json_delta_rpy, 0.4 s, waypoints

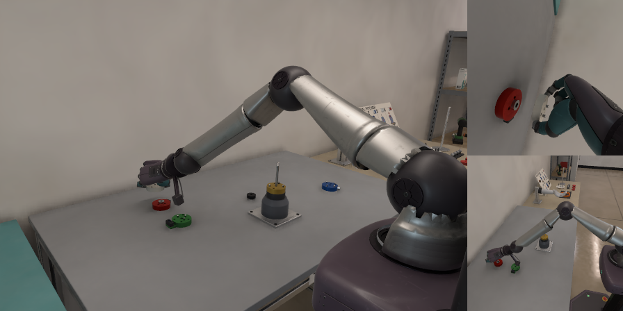R 835 37 65, 65 -47 -60, 58 81 -1, 35, tips 15 12 124, 15 79 125, 6 44 63, -10 41 57, -22 41 52. Base. Camera -103 546 500, 71 -64 -30, -67 -75 3

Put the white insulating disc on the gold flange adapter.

{"arm": {"position": {"x": -97.7, "y": -53.4, "z": 63.0}, "rotation": {"roll": 0.1, "pitch": -1.2, "yaw": 19.4}, "grip": 0.21, "thumb": {"thumb_x": 0.8, "thumb_y": 17.8, "thumb_z": -2.0}, "index": {"index_x": 2.0, "index_y": -17.5, "index_z": -2.8}, "middle": {"middle_x": 0.0, "middle_y": 0.5, "middle_z": -0.3}, "ring": {"ring_x": -0.6, "ring_y": 0.5, "ring_z": -0.4}, "little": {"little_x": 0.2, "little_y": 0.4, "little_z": -0.4}}, "base": {"forward": 0.2, "left": 0.4, "turn_left": 0.0}}
